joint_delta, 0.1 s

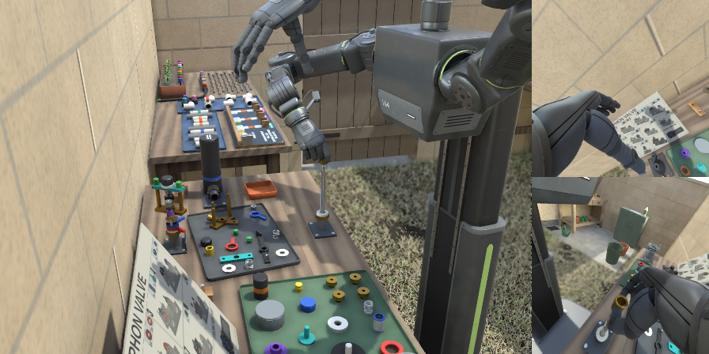R joints 66 53 -81 130 103 -61 -15, 286 -68 1055, -37 -1 -93, -1 100 0, 8, tips 15 24 91, 15 52 92, 5 38 53, -9 35 47, -18 35 43. L joints 153 53 -131 86 107 -72 24, 542 340 1383, 0 0 -100, -100 0 0, 81, tips 13 10 103, 18 -89 104, 3 -90 105, -11 -90 102, -24 -88 86. Torso joints 836. Base. Camera 745 993 1522, -25 -88 -40, -96 28 -3

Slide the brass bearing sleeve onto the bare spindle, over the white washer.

R494498496496493503496492t501508497i501491495m500500500r500500500l500500500 B500500500
